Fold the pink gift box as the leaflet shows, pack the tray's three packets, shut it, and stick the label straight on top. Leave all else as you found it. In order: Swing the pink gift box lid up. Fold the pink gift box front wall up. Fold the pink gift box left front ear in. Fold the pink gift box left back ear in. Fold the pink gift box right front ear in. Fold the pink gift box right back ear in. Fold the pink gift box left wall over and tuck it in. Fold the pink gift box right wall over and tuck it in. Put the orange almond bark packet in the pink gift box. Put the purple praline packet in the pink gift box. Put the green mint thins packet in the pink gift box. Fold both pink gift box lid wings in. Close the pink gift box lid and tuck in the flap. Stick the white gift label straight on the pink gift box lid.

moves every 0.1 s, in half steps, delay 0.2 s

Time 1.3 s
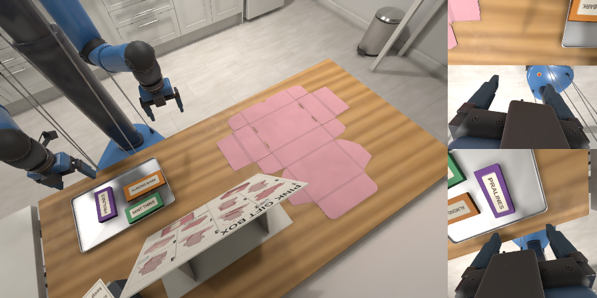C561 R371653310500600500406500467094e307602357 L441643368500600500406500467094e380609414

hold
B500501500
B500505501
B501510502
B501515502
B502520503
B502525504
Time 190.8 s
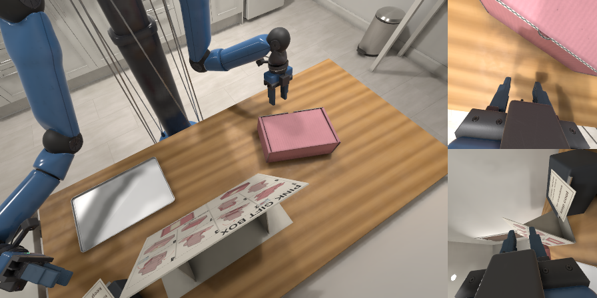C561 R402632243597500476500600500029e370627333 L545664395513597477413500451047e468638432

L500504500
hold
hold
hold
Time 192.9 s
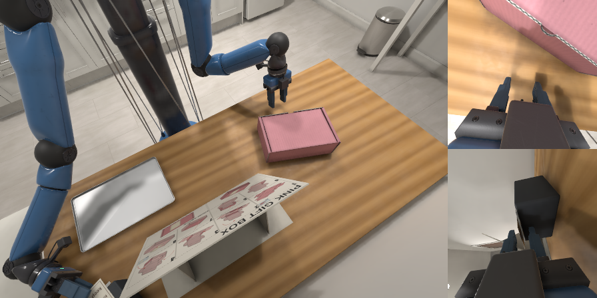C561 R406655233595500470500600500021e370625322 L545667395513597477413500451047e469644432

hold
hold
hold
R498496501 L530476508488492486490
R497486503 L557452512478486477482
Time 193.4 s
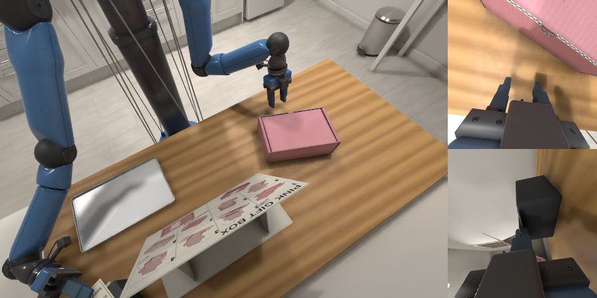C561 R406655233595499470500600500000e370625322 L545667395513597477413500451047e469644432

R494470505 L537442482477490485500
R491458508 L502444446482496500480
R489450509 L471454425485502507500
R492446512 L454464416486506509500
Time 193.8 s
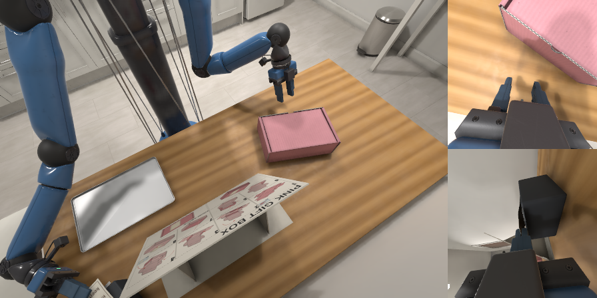C561 R406651233595500470500600500000e370627325 L552658394524591467417502445035e471644431

R494432531 L446472413486506512500
R499418552500502500500 L443472412486506512495
R508418569500504500500 L444472414486508512500
R519424576499504498500 L444472414486508514500
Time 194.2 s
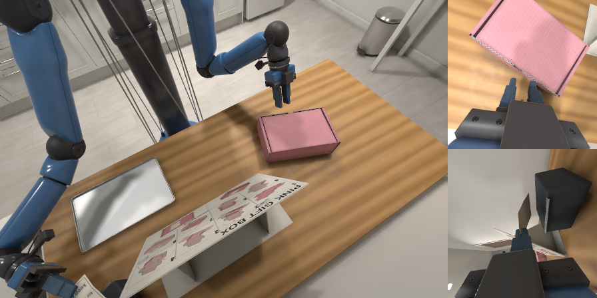C561 R404639237595501469500600500000e371632331 L544650376518588457416491447027e475644430

R537442579499506498500 L444472414487508516500
R551462580502510499500 L444470414487508516496
R561476582503512500500 L444472411490508519500
R563482582501512502500 L444472414493510519500
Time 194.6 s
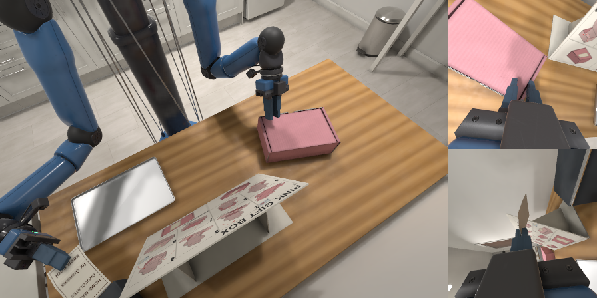C561 R408623253594501465499600500000e376640348 L531643357507585448414478453022e480644427

R566486583500514500500 L444470414495510519500
R566488583502514499500 L444470414497510521495
R565488581503514500500 L444470414498510520500
R564488580501514502500 L444472414500510518500
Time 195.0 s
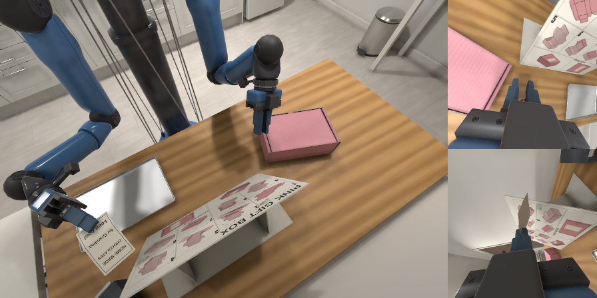C561 R422618271589503455498600502000e383644371 L519637338492582443416464460018e487643417

R565488581501512502500 L443472412501510517500
R565490581503512500500 L444470414503512516497
R560492575503512500500 L449472420506512516500
R556496568501512502500 L453474425507510515500
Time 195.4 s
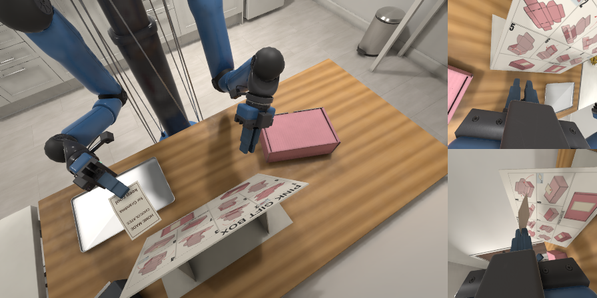C561 R435616287585505447497600504000e383642395 L508631321478580444418454465013e493639402

R554518549500512500500 L452474423507510512500
R553550523500510500500 L448472419510512512500
R543574495500506500500 L446470413510512512500
R527582470500504500500 L444472411510512512491
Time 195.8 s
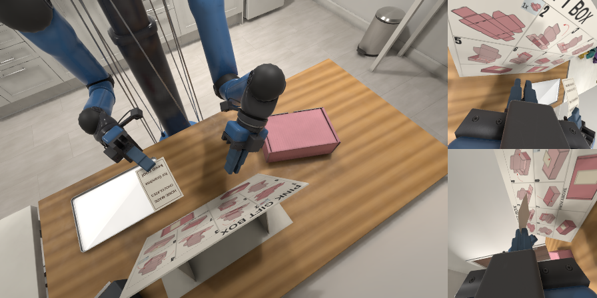C561 R450616303578506438497600506000e367638406 L495625302464579451421446470009e495631385

R513562469 L448484413506504513500
R504526486 L453500419499494514500
L467506444493492511500
L485502479495494504500
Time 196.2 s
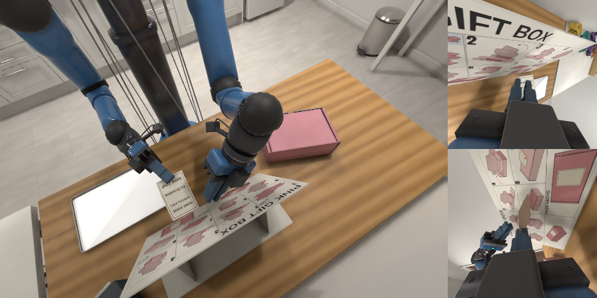C561 R457632299576506435497600506000e365639402 L483619282453579460425440471009e494620369

hold
R500500500
L502502499
hold
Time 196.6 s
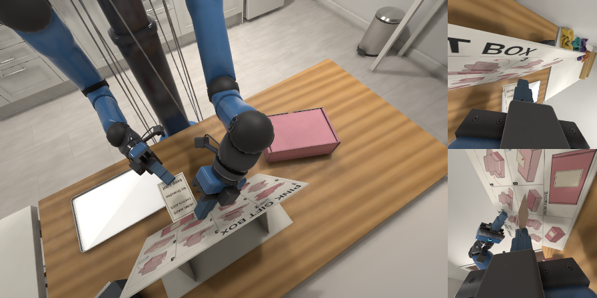C561 R456632299576506435497600506000e365639402 L478620275451576456429437470000e492618367

hold
hold
hold
hold
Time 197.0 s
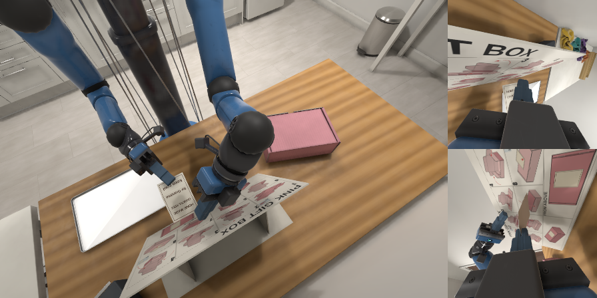C561 R457632299576506435497600506000e366639402 L479620275451575456429436470000e492618367

L501498502
R501498502 L498496504
L497496505
hold
hold
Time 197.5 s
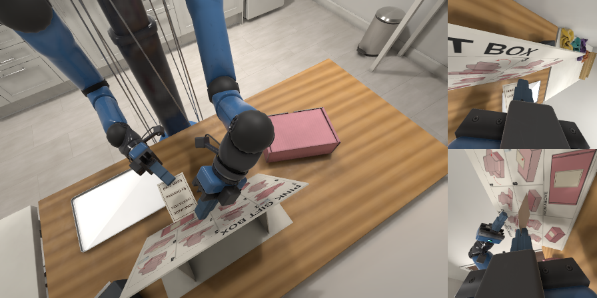C561 R457632299576506435497600506000e365639402 L479620275451575456429436470000e492618367

hold
hold
B499502499
B498506498
B497511497
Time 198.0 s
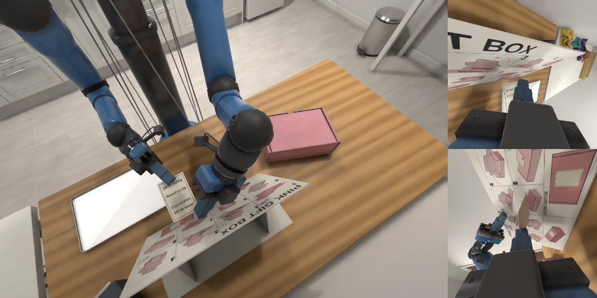C561 R457632299576506435497600506000e365639402 L478620276451575456429436470000e492619367

B496516495
B495521493
B494525492
B492528491
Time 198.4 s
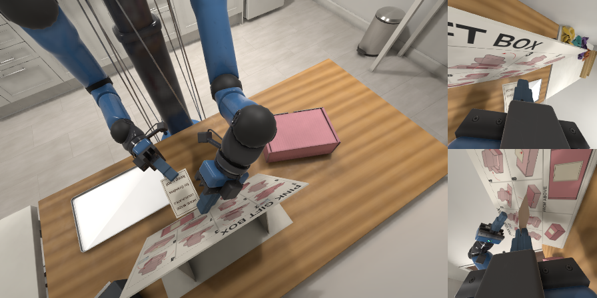C561 R459632303575506434497600506000e368639406 L480620279451576457428437471000e495619370

L501498502 B491532489
B490536488
B490540487
B489543486
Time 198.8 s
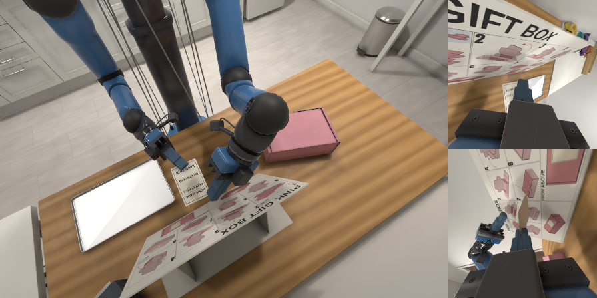C561 R465632311573506432497600506000e377639416 L486620287449576459428437473000e503619376

B488546485
B487548484
B487551483
B486553482
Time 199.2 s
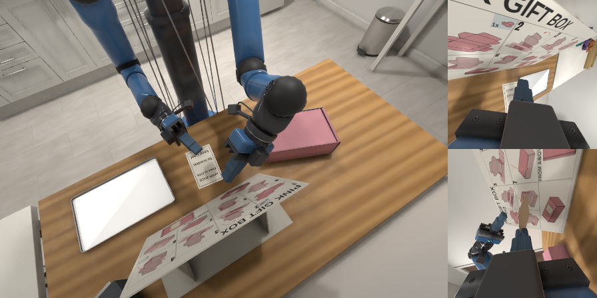C561 R475632324570506429498600506000e391639431 L495620298447576461426437476000e515618386

B486555482
B486556482
B485557482
B485557481
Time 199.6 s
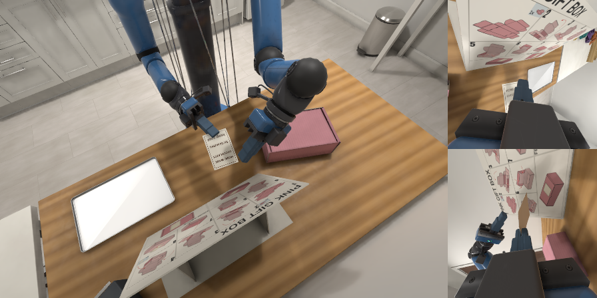C561 R486632336566506425498600507000e410639450 L504620310446576463425437480000e531619398

B485557481
B486556481
B486556481
B486555482
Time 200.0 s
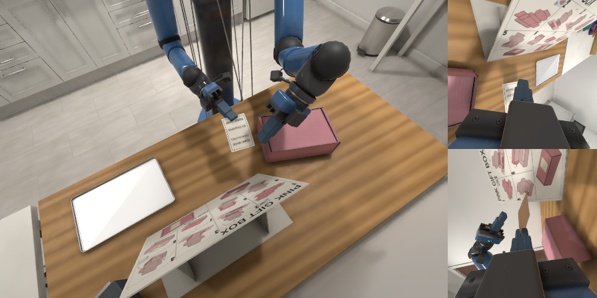C561 R502632352561506421498600507000e431639468 L519620325443575467424436485000e548619410

B486554483
B486552483
B487549483
B488547484
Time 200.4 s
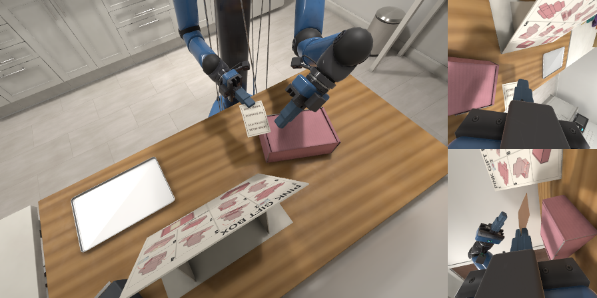C561 R517632365557506418499600507000e452639485 L532620336442575470424436489000e566619420

B489544486
B489541487
B490537487
B491534488
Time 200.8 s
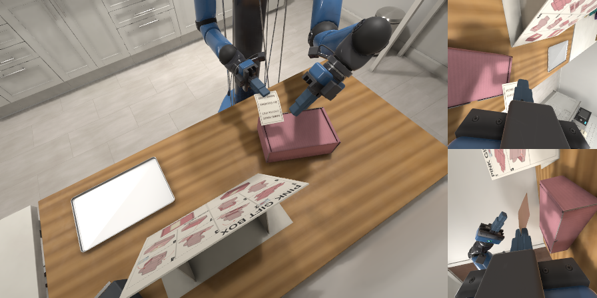C561 R529632375553506415499600507000e471639498 L543620346440575473423436493000e582619428

B492530490
B493526492
B494521493
B495517494
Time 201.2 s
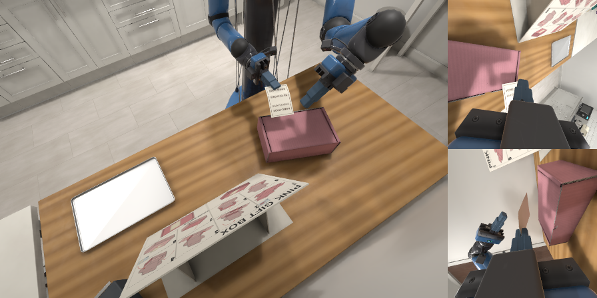C561 R539632382550506413499600507000e485639508 L551619352439575475423436495000e593619433

B497513496
B498508498
hold
hold
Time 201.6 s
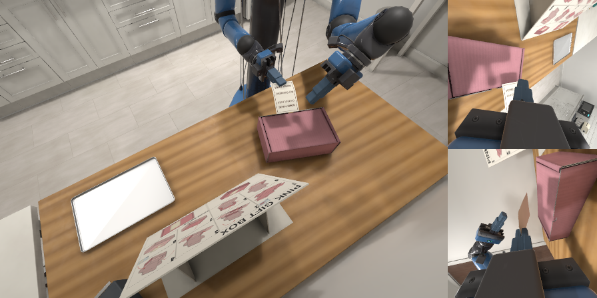C561 R543632385548506413499600507000e492639512 L555619355439575476423436497000e599619436

hold
hold
hold
hold
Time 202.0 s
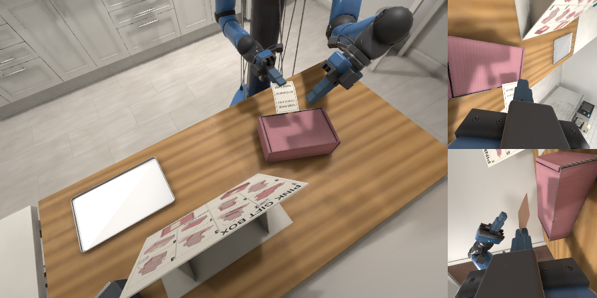C561 R543632385548506413499600507000e493639513 L555620355439576476423437496000e600619436

R509512474 L508520488
R516526445 L512542474
R520530434500498500500 L514552467
R522530435 L516552466
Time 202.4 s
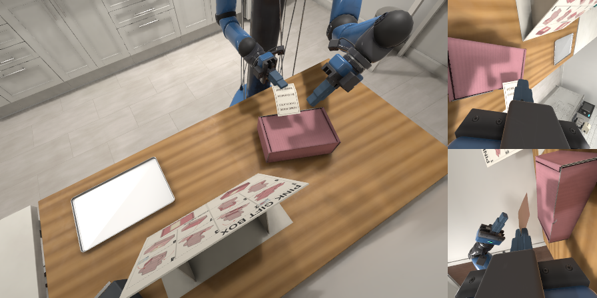C561 R544634381548506413499600507000e494640510 L556623354439576476423437497000e600619436

R520528439 L516550469500498500500
R517524449 L514544473
R508514472 L508526485
R501504492 L502506496498500501500
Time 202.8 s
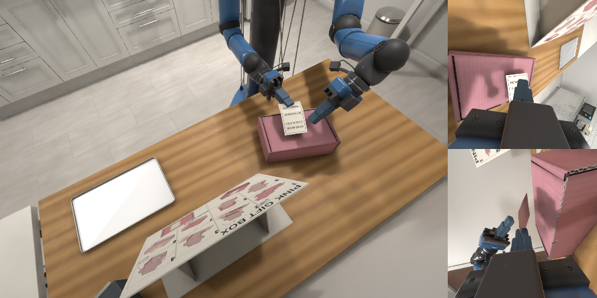C561 R549640367549506413499600506000e498643496 L560634346439576476423436496000e602618435

hold
hold
L501500502
hold
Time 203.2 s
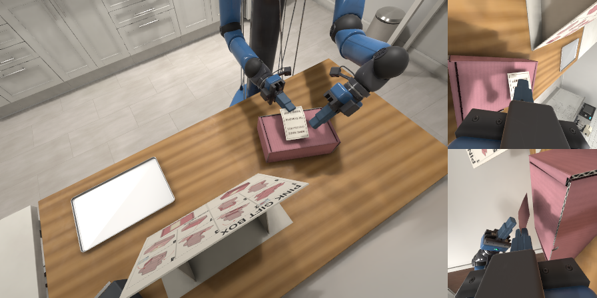C561 R550642364549506413499600507000e499644492 L560636345438575476423436496000e603618435

hold
R498500501
hold
hold
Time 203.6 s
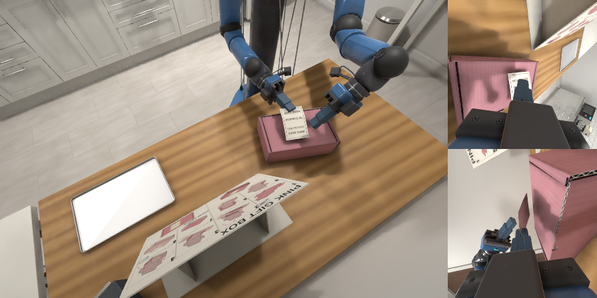C561 R550642364549506413499600507000e499644492 L560636345438575476423436496000e603618435

hold
R500514497 L482512497
R501528494 L466526494
R499532496500498500500 L461532494
R499528498 L465528495
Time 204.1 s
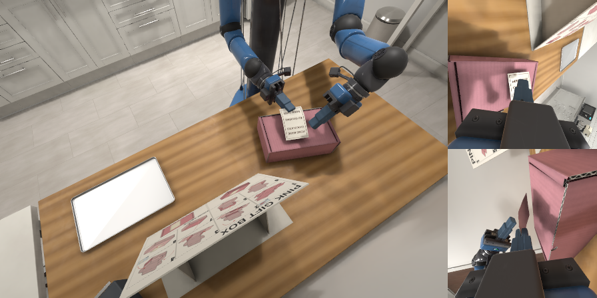C561 R550643364549506413499600507000e499644492 L559637345438575476423436496000e602618435

R500522500 L479516497
R500518500 L494508499500498500500
R500512500 L501518502
L501536502
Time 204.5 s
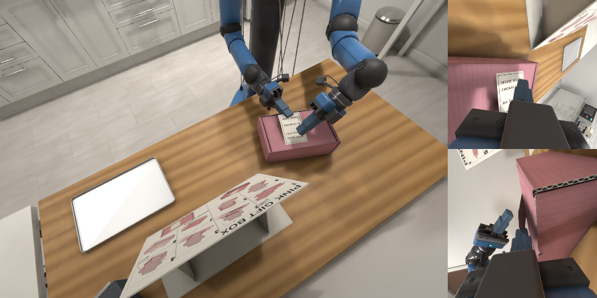C561 R549649364550506414499600507000e499644492 L552643343439575476423436496000e599617435

L500536500
L500530500
L500524500
L500518500
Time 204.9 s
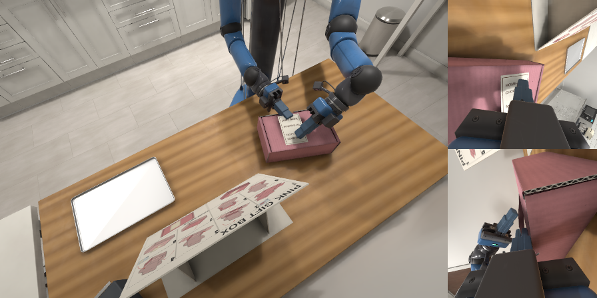C561 R549651364550506414499600507000e499644491 L552649344439575475423436496000e599619436

L500510500
hold
hold
R500494500
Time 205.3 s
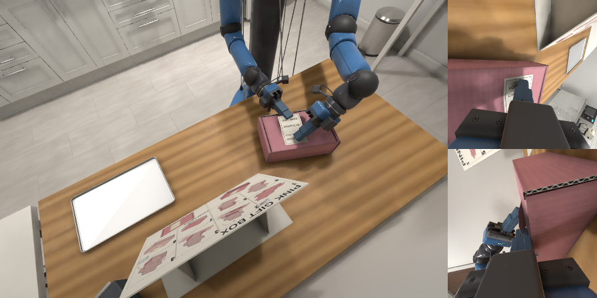C561 R549651363550506413499600507000e499644491 L552652344438575475424436496000e599619436

R500488500500500500514
R500490500
hold
hold
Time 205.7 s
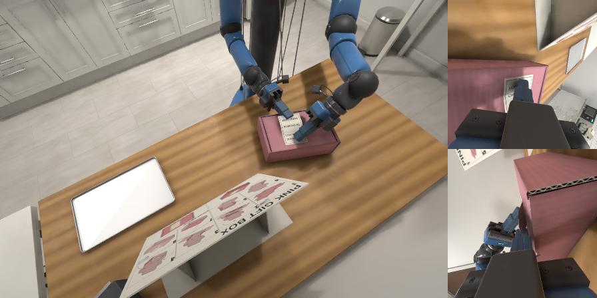C561 R549650363550506414499600507000e499644491 L552652344438575475424435496000e599619436

hold
hold
R501500502500500500504
R499496511
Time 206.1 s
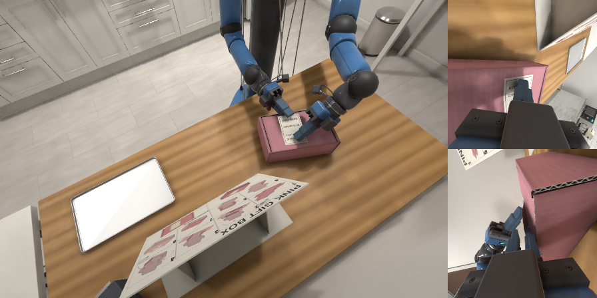C561 R549649363550506413499600507014e499644491 L552652344438575475424435496000e599619436

R498496525500500500504 L501506502
R494494536 L501492502
R495494541500500500516 L501478504
R497488534 L497472518
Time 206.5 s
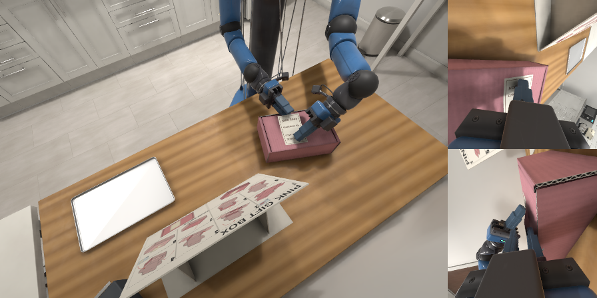C561 R549648366550506413499600506022e498644494 L552652344438575475424435496000e599619436

R498488523 L494478536
R499490511 L493492545
L493504542
L495518525
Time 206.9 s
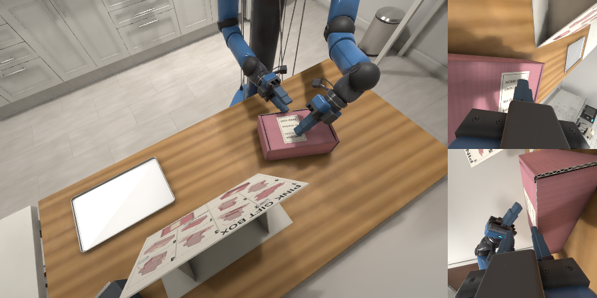C561 R548646373550506413499600506038e496642501 L551648348439575475423436496000e599622439

L499526508
L500526500
L500522500
L500512500
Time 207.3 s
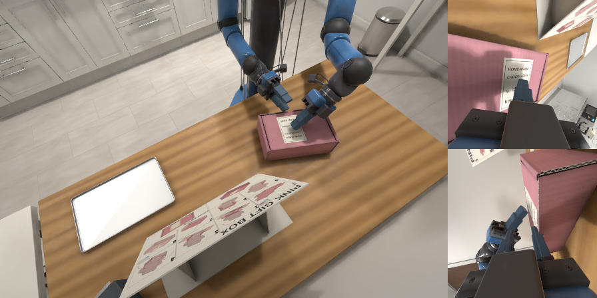C561 R548646374550506413499600506038e496642501 L550651354439575475423436496000e599626445

L501508502
R499500498 L501492502
L501476504
L497470518
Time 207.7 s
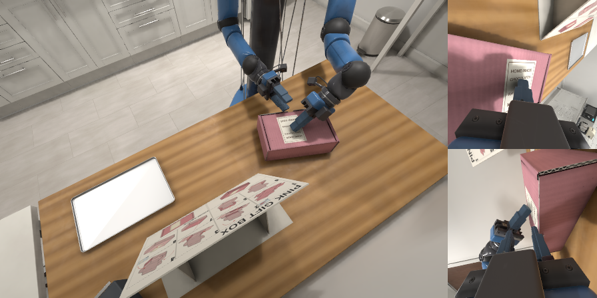C561 R548646374550506413499600506038e496642501 L550653353438575475424435496000e599626445

L494476536
L493486545
L493496542
L496516524
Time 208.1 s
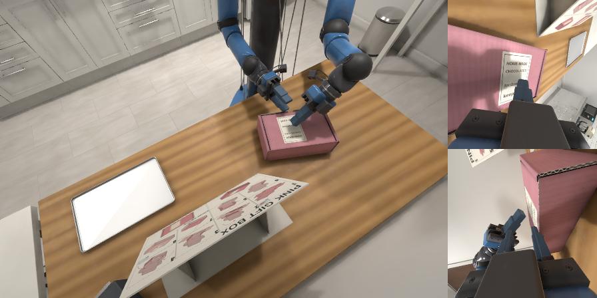C561 R548646373550506413499600506038e496642501 L550648357439575475423436495000e599628447

L498532507
L500534500
L500528500
L501516502
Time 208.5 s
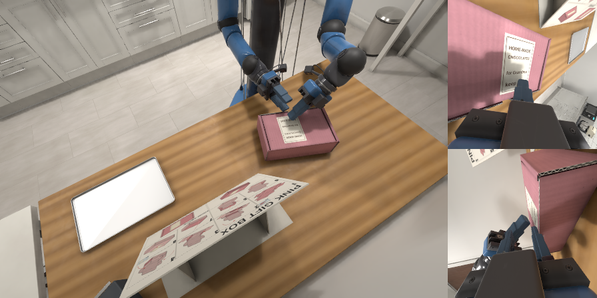C561 R548646374550506413499600506038e496642501 L549651363439575475423436496000e599631452

L501512502
hold
hold
hold
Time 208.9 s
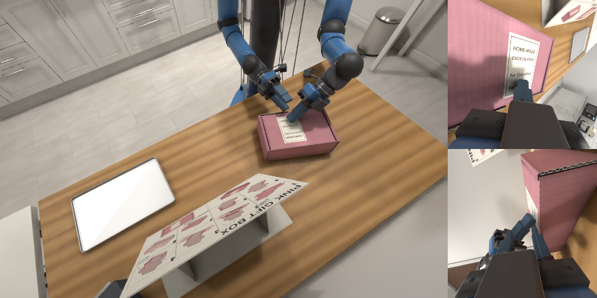C561 R548646374550506413499600506038e496642501 L549653363438574475424435496000e600632453

hold
hold
R500500497
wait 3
R488480520503500500510 L502486499
R475458539503500500519 L504462499502500499512
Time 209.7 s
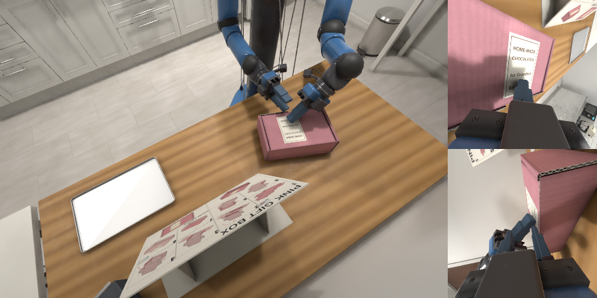C561 R548646374550506413499600506038e496642501 L549653363438574475424435496000e600632453

R472448547500500500500 L519442497
R473450546 L536436499499500498531
R485470528 L549436496
L557442494502500499534
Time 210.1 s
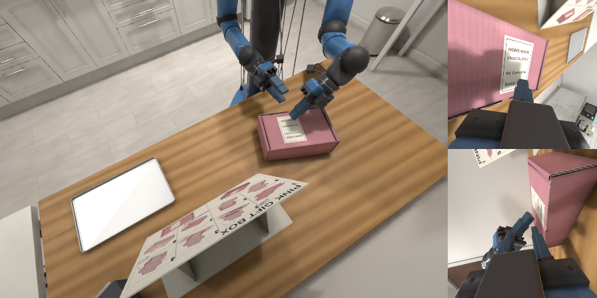C561 R544638380550507413499600507038e495640509 L551646363438575475424436495000e600630451

L560448491
L555454494
L531472497
L508490501
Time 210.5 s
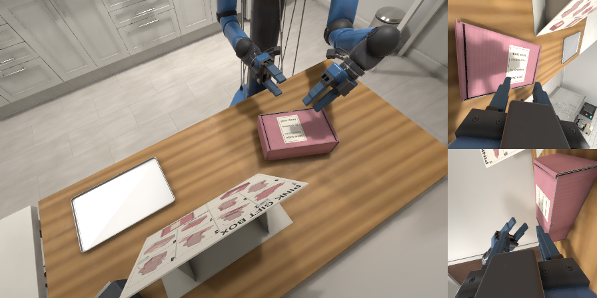C561 R542635384550507413499600507057e495639512 L563633362439575475423436495047e604627446

hold
R500498500
L500500500
hold
